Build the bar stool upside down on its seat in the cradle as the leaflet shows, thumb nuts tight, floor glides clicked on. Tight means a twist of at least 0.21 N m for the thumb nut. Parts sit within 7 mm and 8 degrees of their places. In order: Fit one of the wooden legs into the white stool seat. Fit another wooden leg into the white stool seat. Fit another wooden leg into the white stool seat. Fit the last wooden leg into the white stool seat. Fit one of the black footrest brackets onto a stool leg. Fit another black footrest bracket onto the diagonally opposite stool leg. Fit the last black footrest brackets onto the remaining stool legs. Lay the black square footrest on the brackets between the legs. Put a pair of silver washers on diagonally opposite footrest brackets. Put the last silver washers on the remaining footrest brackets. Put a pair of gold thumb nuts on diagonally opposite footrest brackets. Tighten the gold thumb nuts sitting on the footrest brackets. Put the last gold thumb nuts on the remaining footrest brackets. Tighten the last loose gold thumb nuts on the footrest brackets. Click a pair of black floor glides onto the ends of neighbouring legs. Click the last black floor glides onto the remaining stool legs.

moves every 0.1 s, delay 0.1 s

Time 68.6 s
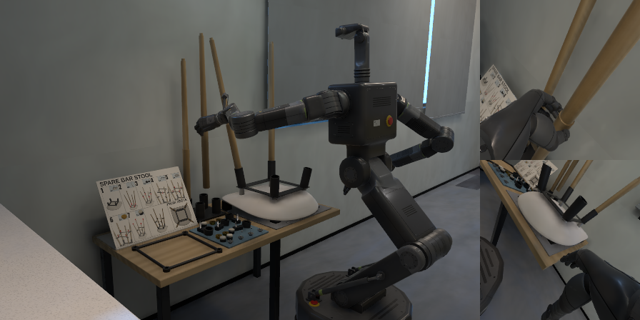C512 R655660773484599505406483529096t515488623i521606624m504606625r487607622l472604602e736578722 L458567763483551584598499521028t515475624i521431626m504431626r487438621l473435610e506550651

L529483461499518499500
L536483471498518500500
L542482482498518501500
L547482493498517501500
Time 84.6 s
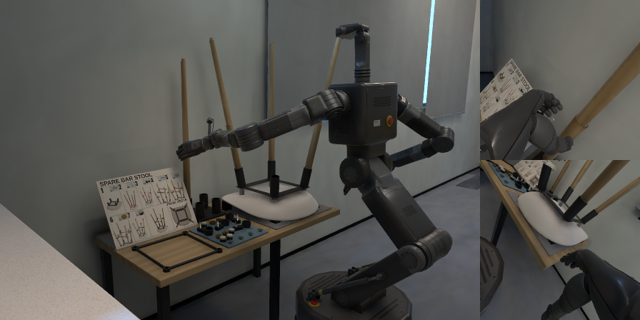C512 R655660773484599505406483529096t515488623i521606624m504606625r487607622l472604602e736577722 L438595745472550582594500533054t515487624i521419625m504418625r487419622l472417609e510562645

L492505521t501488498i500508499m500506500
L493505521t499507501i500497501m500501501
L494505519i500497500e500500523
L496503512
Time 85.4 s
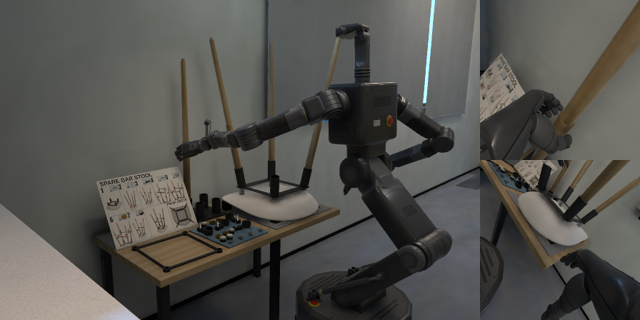C512 R655660773484599505406483529096t515488623i521606624m504606625r487607622l472604602e736577722 L434598756472550582594500533049t515485625i521421625m504421625r487420622l472418609e510563659

Lm500505500r500505500l500504500
Lt500495500i500505500m500505500r500506500l500504500
Lt500495500i500504500m500505500r500506500l500504500
Lt500495500i500504500m500505500r500506500l500504500
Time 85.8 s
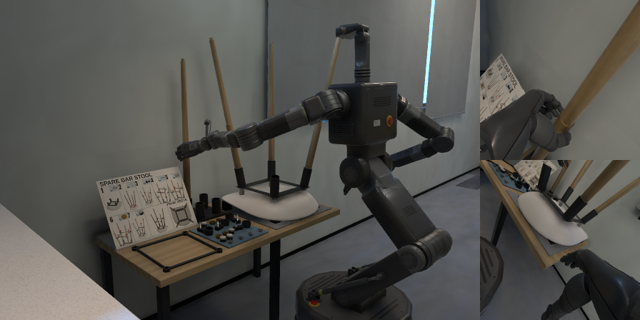C512 R655660773484599505406483529096t515488623i521606624m504606625r487607622l472604602e736577722 L434598756472550582594500533038t515479625i521426625m504427625r487426622l472423609e510563659

Lt500495500i500504500m500505500r500506500l500504500
Lt500498499i500499500m500501499l500505500
Lt502482495i500507498m500504498l500506500
Lt504466488i499516496m500509497
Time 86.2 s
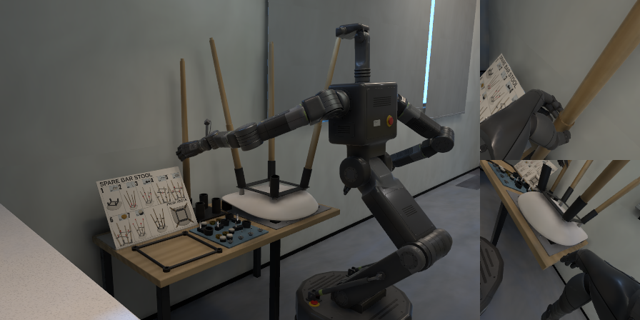C512 R655660773484599505406483529096t515488623i521606624m504606625r487607622l472604602e736577722 L434598756472550582594500533033t515477625i521429625m504430626r487434622l472428609e510563659

Lt505457480i499523493m501513495
Lt505459481m501514495
Li499525492m501516495r500501500l500501500
hold
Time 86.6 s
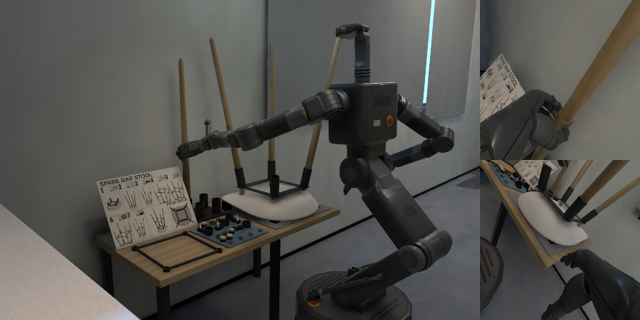C512 R655660773484599505406483529096t515488623i521606624m504606625r487607622l472604602e736577722 L434598756472550582594500533029t515473624i521429625m504429625r487434622l472433609e510563659

hold
hold
hold
hold
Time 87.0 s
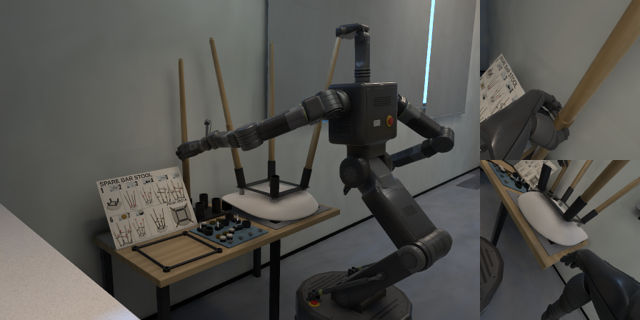C512 R655660773484599505406483529096t515488623i521606624m504606625r487607622l472604602e736577722 L434598756472550582594500533029t515472624i521429625m504429626r487434622l472433609e510563659

L500500501
hold
L501500501500500500500
hold
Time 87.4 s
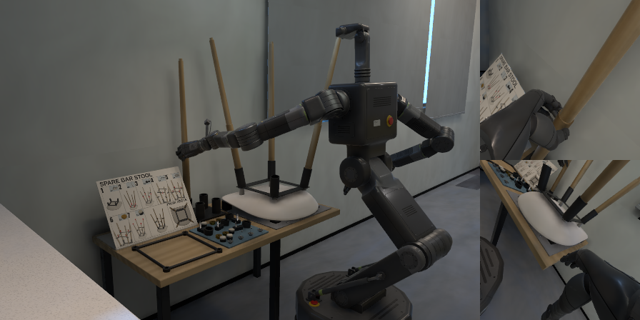C512 R655660773484599505406483529096t515488623i521606624m504606625r487607622l472604602e736577722 L434598756472550582594500533029t515472624i521429625m504429626r487434622l472433609e510564659

hold
Lm501517494r501507498
L499492500
L499478500
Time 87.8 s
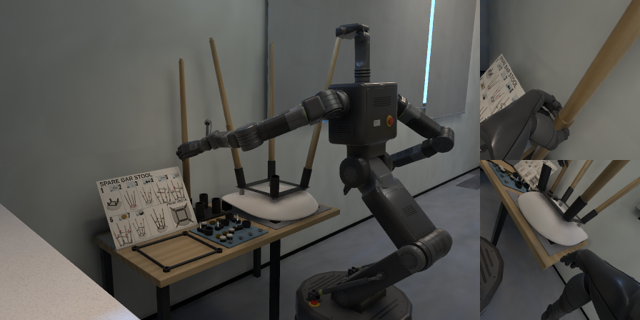C512 R655660773484599505406483529096t515488623i521606624m504606625r487607622l472604602e736577722 L434598756471550582594500533029t515472624i521429625m504429626r487435622l472433609e510564659

L500462501t505460481m500516494r501504498
L501453500
L502451500e493478493
L503453499500501500500e493478493
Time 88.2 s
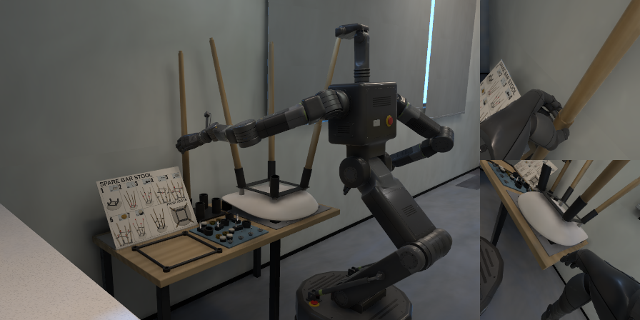C512 R655660773484599505406483529096t515488623i521606624m504606625r487607622l472604602e736577722 L434587756471550582594500533029t515473624i521429625m504429626r487435621l472433609e508559656

L510458498500505500500e494480486
L521461494499511500500e496481475
L531464491499516501500e498481467
L537465489499519501500e501480463
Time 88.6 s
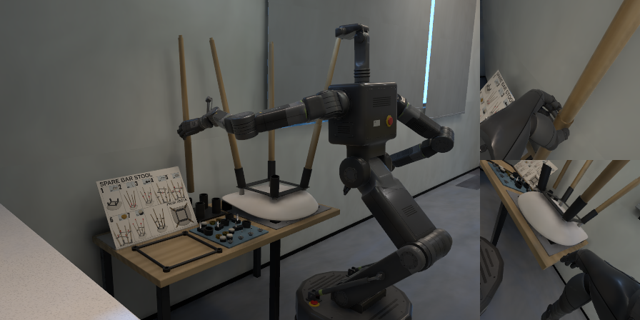C512 R655660773484599505406483529096t515488623i521606624m504606625r487607622l472604602e736578722 L439570755477551583596500527028t515473624i520429625m503430626r488436621l472433609e506551651

L539470489499520501500e502481465
L540471490499520502500e504482467
L540475491499520502500e505484471
L539475493499520502500
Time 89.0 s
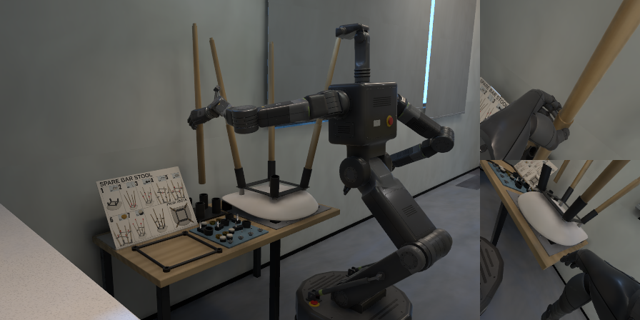C512 R655660773484599505406483529096t515488623i521606624m504606625r487607622l472604602e736578722 L455558751498552585600502501028t515473624i520429625m503430626r488436621l472433609e507543637

L537479495499520501500
L537480497500521501500
L536481500500521501500
L534483502500520502500
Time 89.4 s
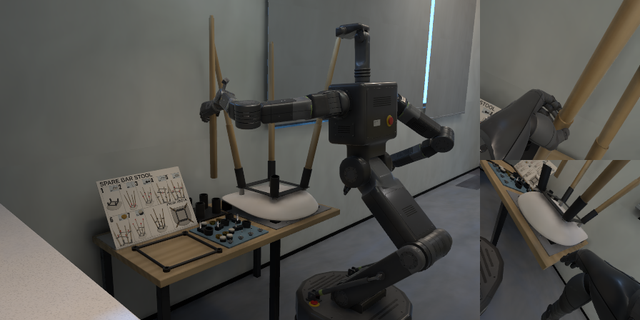C512 R655660773484599505406483529096t515488623i521606624m504606625r487607622l472604602e736577722 L471549748521553582596504473028t515473624i520429625m503430626r488436621l472433609e509538628

L533485505501520502500
L532488507501520502500
L532490508501520501500
L531491508501520501500
